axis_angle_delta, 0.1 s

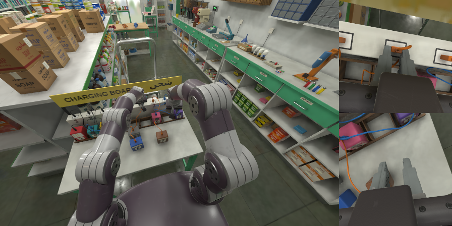R 507 -197 229, 33 -10 -94, -29 -96 0, 26. L 702 5 178, 52 0 -85, -1 -100 0, 16. Base. Camera 19 -23 784, 64 -19 -75, -29 -96 0

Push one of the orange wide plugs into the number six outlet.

right position: 0.0 0.0 0.0
left position: -0.1 0.0 -0.8; rotation: 0.04 1.00 0.09 0.5; gripper: 0.0
base: 0.0 0.0 0.0
